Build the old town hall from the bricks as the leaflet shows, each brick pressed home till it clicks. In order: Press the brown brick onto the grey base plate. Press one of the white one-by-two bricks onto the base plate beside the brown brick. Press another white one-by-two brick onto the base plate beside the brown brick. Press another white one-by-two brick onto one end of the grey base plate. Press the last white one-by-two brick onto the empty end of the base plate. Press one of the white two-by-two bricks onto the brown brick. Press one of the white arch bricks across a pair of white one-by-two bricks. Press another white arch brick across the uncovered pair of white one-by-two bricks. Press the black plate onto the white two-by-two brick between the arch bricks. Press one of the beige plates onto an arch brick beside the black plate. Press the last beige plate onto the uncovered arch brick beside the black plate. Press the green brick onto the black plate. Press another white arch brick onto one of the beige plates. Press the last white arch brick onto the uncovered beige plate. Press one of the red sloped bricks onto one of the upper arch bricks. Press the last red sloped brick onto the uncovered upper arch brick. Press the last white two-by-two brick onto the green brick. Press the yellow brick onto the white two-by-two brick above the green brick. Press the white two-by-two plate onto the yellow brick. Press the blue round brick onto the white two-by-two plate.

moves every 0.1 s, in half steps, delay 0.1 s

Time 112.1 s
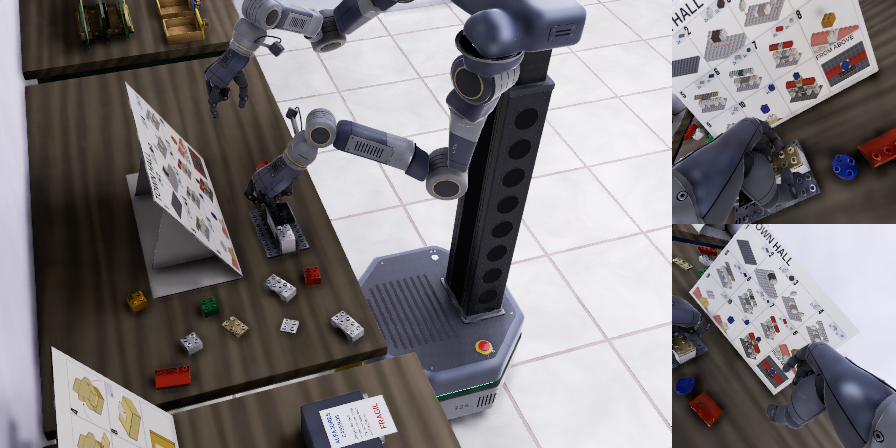C544 R444768627500600500420500441035t515512624i515581626m506544575r491540566l479539559e501757699 L469802586498599514592497538017t516476606i517432608m506455563r490457556l478458551e568778583

L500466500t499507501i499491500m500501503r500501502l500501501
L487474494493500498500t499510504i498489504m500501506r500501504l501503503
L473490491484500497500i499491503l500501504
L466498489482500498500t500504502m500500506r500501507l501502504
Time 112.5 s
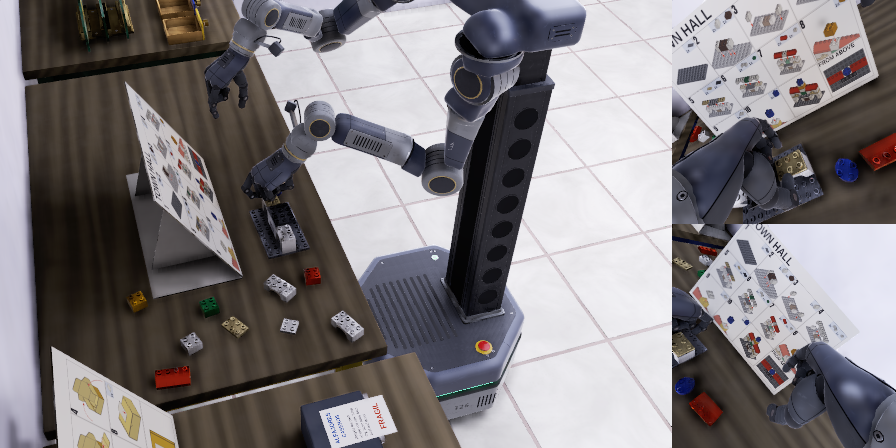C544 R444767627500600500420500441035t515512624i515581626m506544575r491540566l479539559e501757699 L467797585499599510592497538031t515485609i516422610m506456567r490458559l478460553e563777588

L468500488482500498500m500500506r500501505l501501506
L482504492r500501505
L495510498m500500503r500500502l500500503
L504524499r500500501
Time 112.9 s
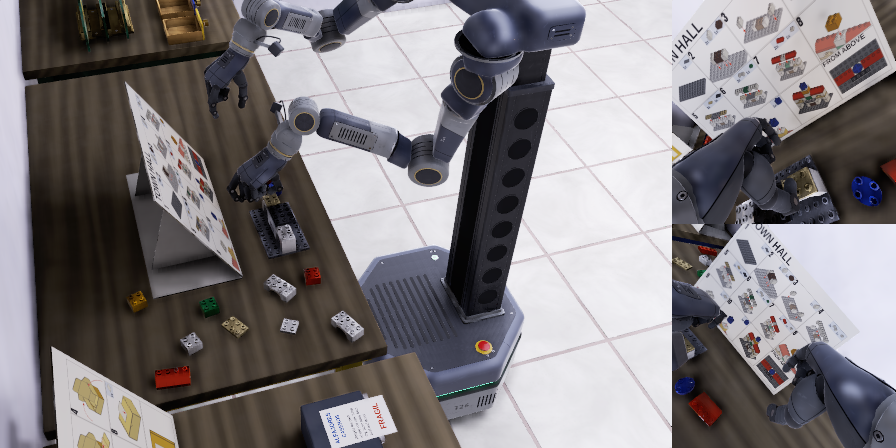C544 R444768627500600500420500441035t515512624i515581626m506544575r491540566l479539559e501757699 L461798583500600500592499538034t515487610i515419611m506456573r490460565l479461559e559775590

L504534499r500500501
L504534499t500501501
L503534497
R497502497500498500500 L502536495t501504504
